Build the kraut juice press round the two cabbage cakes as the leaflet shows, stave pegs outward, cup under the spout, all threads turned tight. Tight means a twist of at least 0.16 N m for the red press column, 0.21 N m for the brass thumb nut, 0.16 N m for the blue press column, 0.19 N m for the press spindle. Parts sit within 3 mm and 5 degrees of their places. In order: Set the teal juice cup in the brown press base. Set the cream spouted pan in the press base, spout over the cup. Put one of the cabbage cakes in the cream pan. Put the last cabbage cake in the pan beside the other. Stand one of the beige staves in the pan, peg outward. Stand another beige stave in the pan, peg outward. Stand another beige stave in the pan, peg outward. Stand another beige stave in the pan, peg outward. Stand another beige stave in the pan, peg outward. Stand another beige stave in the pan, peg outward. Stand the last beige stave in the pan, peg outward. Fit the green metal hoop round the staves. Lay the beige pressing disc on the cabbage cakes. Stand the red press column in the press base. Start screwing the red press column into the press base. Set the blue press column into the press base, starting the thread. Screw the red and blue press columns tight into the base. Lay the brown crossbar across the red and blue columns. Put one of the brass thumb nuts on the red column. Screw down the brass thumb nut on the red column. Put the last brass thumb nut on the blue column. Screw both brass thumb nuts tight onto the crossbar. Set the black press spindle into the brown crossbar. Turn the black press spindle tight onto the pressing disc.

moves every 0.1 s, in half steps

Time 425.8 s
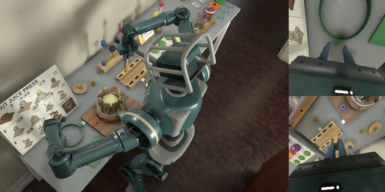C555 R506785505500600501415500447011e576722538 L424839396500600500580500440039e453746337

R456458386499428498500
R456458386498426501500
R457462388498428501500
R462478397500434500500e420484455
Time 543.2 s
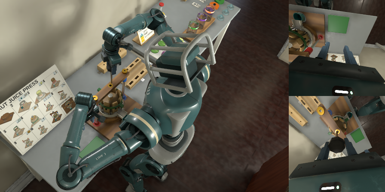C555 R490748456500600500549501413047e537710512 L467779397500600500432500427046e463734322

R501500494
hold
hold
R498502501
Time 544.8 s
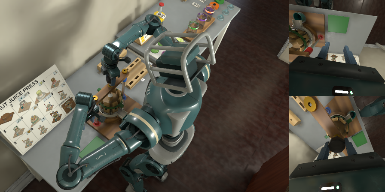C555 R489771455499600499553500415047e535721515 L467779397500600500432500427046e463734322

R500514500
hold
R500502500502498499500
hold
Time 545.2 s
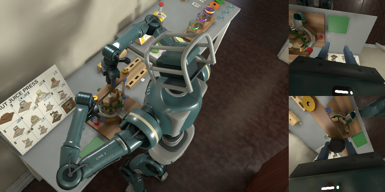C555 R489772455500600500554500416047e535722516 L467779397500600500432500427046e463734322

hold
R500502500500548500500
R500502500500596500500
R500502500500616500500
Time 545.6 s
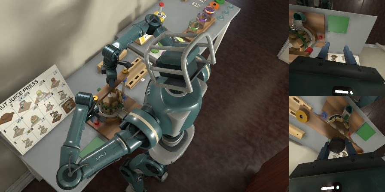C555 R489772456500600500513500401047e535720515 L467779397500600500432500427046e463734322

R500502500501618502500e506472495
R500502500501618502500
R499502498500618503500
R499500498498618501500
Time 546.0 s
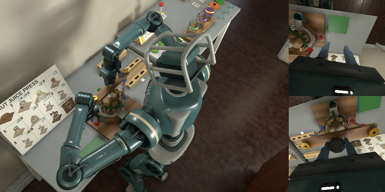C555 R489772456500600500442500419047e536716514 L467779397500600500432500427046e463734322

R499500498498618501500
R499500498498618501500e507472492
R499500498498618501500
R499500498500618503500
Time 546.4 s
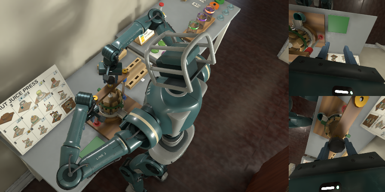C555 R489772456501600500400501502047e538710513 L467779397500600500432500427046e463734322

R498500497500618503500
R498500497500618503500e508468487
R498500497500618503500
R498500497500618503500
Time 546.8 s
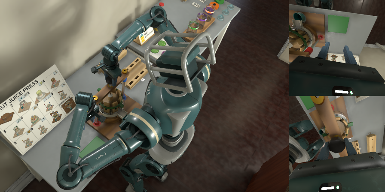C555 R489772456501600500437501577047e539705511 L467779397500600500432500427046e463734322

R498498497500618503500
R498498497502618503500e509462478
R498498497501616502500
R498498497501616502500e510460473
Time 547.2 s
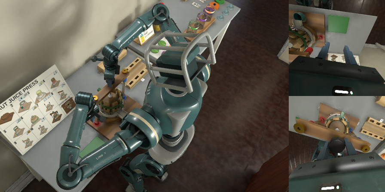C555 R489772456501600499518501598047e541698507 L467779397500600500432500427046e463734322

R498498497501618502500
R498498497501618502500
R498498497501618502500
R498498497500616500500e509460458
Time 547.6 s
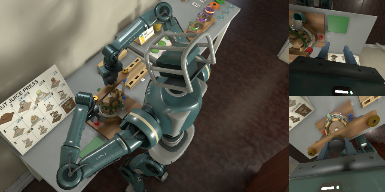C555 R489773456500600499586500551047e543691502 L467779397500600500432500427046e463734322

R499498496500616500500
R499496496500616500500
R499498496500610500512
R499498496500570500500
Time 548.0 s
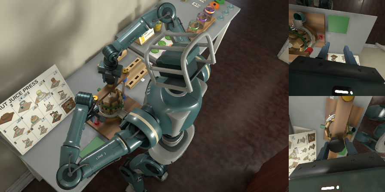C555 R489772456500600499596500474054e545683493 L467779397500600500432500427046e463734322

R499498498500516500500
R500500500500454500500
R501500502502406499500
R501500502502384499500
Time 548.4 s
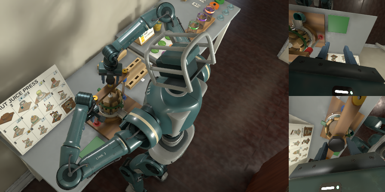C555 R489772455500600500599500515059e545685495 L467779397500600500432500427046e463734322

R498500501500380500500
R498500501500382500500
R501500502500382500500
R501500502502380499500
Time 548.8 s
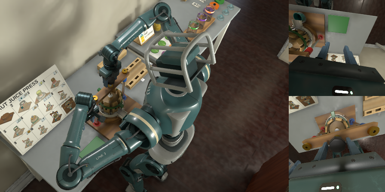C555 R489772456500600499553500585059e542693504 L467779397500600500432500427046e463734322

R500502500502378499500e489532523
R498502501500380500500
R498500501500380500500
R500500500500380500500
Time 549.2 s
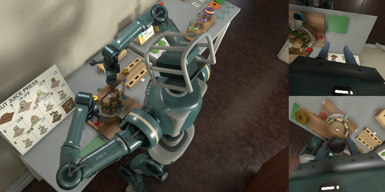C555 R489772456500600500467500594059e540700508 L467779397500600500432500427046e463734322

R500500500500380500500
R500500500502380499500e494528512
R500500500502380499500
R500502500502380499500
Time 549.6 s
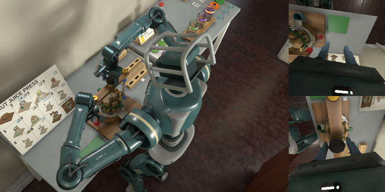C555 R489772456500600501407500535059e538707511 L467779397500600501432500427046e463735322

R500502500500380500500
R500500500500380500500e494524509
R500500500502380499500
R500500500500380497500
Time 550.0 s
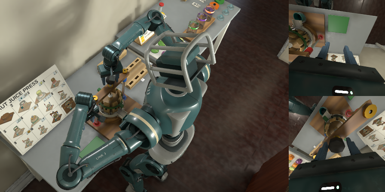C555 R489772455499600501413500450059e537713514 L467779397500600500432500427046e463734322

R500500500500380497500
R498500501500380500500e496520505
R500502500500380500500
R501500502502380499500
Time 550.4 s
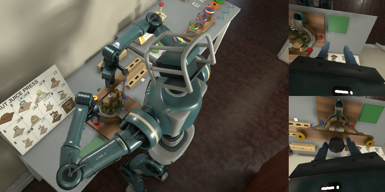C555 R489772456499600500472500404059e536718515 L467779397500600500432500427046e463734322

R501500502502380499500
R500500500500380500500
R500502500500388500477e496516501
R500502500502430499500
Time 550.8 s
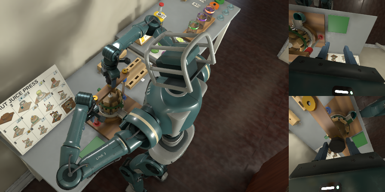C555 R489772456499600500554500416057e535723516 L467779397500600500432500427046e463734322

hold
R500500500500496500500
hold
hold
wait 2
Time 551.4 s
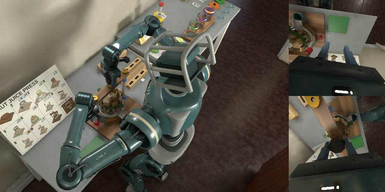C555 R489772456500600500564500423046e535723516 L467779397500600500432500427046e463734322

R500500500500550500500
R500500500500598500500
R500500500498620501500e505476496
R500500500498620501500
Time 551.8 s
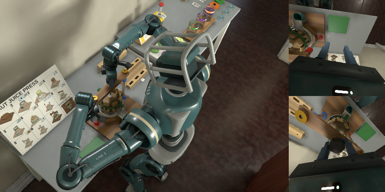C555 R489772456500600500524500403046e535720515 L467779397500600500432500427046e463734322

R500500500498620501500
R499498498498620501500
R499498498500620503500
R499498498500620503500e508470494
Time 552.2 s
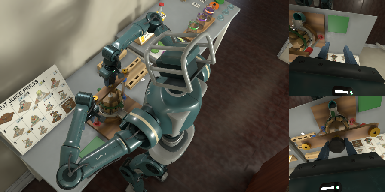C555 R489773456500600500440501420046e536716514 L467779397500600500432500427046e463734322

R499498498500620503500
R499498498500622503500
R499498498500620503500
R499498498500620503500e508470491
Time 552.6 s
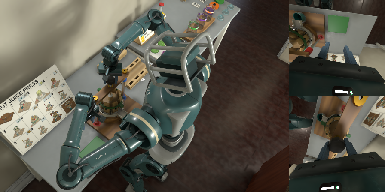C555 R489773456501600501400501506046e537711513 L467779397500600500432500427046e463734322

R498498497500620503500
R498498497501620504500
R498498497501620504500
R498498497501622504500e510462483
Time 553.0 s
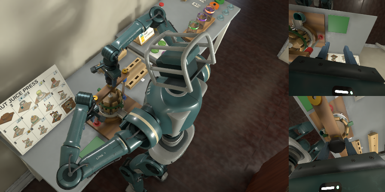C555 R489773456502600499441501581046e539705511 L467779397500600500432500427046e463734322

R498498497502620503500
R498498497501620502500
R498498497501620502500
R498498497503620500500e510458470
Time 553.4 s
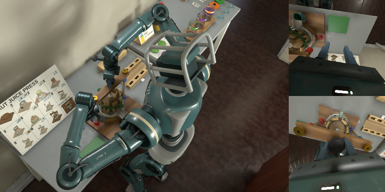C555 R489773456501600499514501599046e541698507 L467779397500600500432500427046e463734322

R498498497503620500500
R498496497503620500500
R498496497500620500500
R499496496500620500500e511460457
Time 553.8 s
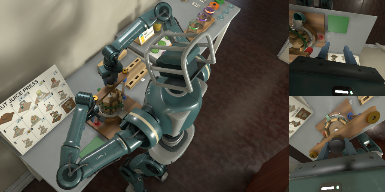C555 R489773456500600499591500542046e543690501 L467779397500600500432500427046e463734322

R499496496500618500500
R499496496500610500512
R499496496500570500500
R499496496500518500500
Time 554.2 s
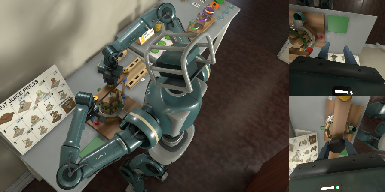C555 R489773456500600500596500471046e545683493 L467779397500600500432500427046e463734322

R499496496500454500500
R498496497500406500500
R501500502502384499500
R501502502502380499500
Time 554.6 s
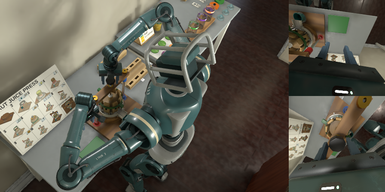C555 R489773455500600500599500514058e543688498 L467779397500600501432500427046e463734322

R501502502502380499500
R500502500502380499500
R500500500500380500500
R500500503500382500500e492532523
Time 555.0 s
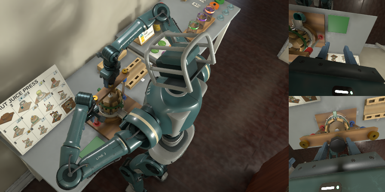C555 R489773455500600500542500591058e541696506 L467779397500600500432500427046e463734322

R500500503502380499500
R500502500502380499500
R500502500502380499500
R500500500500380500500
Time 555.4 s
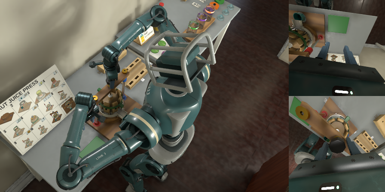C555 R489773456500600500467500595058e539703510 L467779397500600500432500427046e463734322

R500500500499380498500e494526512
R500500500500382497500
R500500500502380499500
R500502500500378500500
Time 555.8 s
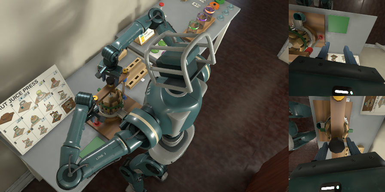C555 R489773455500600500403500525058e538709512 L467779397500600500432500427046e463734322

R501502502500380500500
R501500502502380499500
R500500500502380499500e494522505
R499500498502380499500
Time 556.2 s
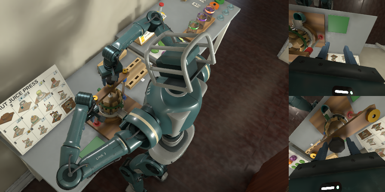C555 R489773456500600500419500441058e536715514 L467779397500600500432500427046e463734322

R500500500500380500500
R500500500499380498500
R500500500500380497500e497516502
R500500500502380499500
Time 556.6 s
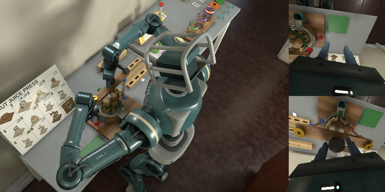C555 R489773456500600500483499402058e535720515 L467779397500600500432500427046e463734322

R500502500502380499500
R500502500500388500477
R500500500500430500500
hold
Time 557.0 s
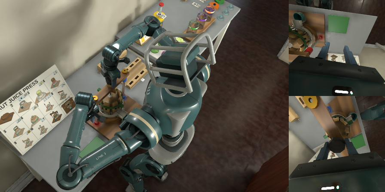C555 R489773455500600499560500420050e535724516 L467779397500600500432500427046e463734322

hold
hold
R500500500500548500500
R500500500500598500500e502480496
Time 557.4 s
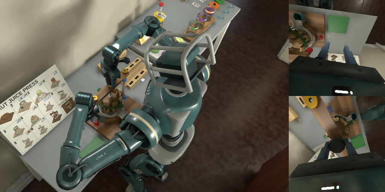C555 R489773455500600500553500415046e535723516 L467779397500600500432500427046e463734322

R500500500500620500500
R500500500501620502500
R500498500501620502500
R500498500500620503500e506474495
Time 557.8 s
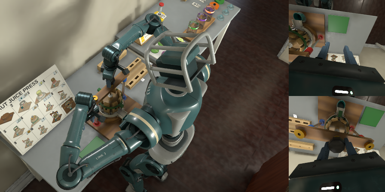C555 R489773456500600500469500405046e536719515 L467779397500600500432500427046e463734322

R499498498500620503500
R499498498498620501500
R499498498498620501500e505474494
R499498498500620503500
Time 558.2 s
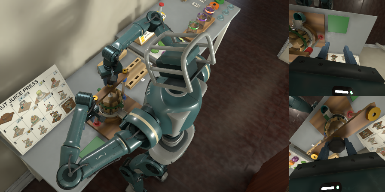C555 R489773456501600501407501463046e537714514 L467779397500600500432500427046e463734322

R499498498500620503500
R498498497500620503500
R498498497500620503500e509466488
R498498497500622503500
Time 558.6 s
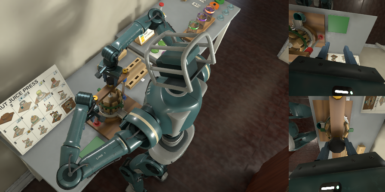C555 R489774456501600500407501538046e538708512 L467779397500600500432500427046e463734322

R498498497501620504500
R498498497501620504500
R496498498502620503500
R498498497501620502500e508460477
